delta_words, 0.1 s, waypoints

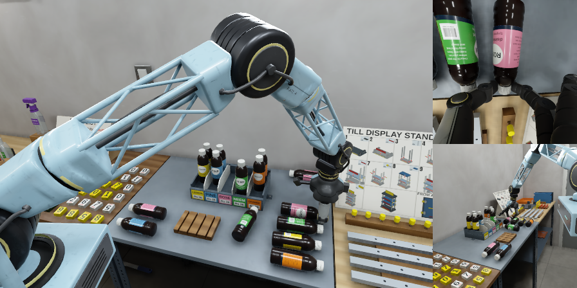R 324 685 739, 4 99 13, 33 -14 94, 22, tips 0 -25 176, 30 119 163, 0 21 178, -30 121 160. Base. Camera 717, -3 47 88, 100 6 0

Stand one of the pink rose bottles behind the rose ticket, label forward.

R up 2 cw 1 close 15t500508497i500489507m500489496r500490508 B500500500
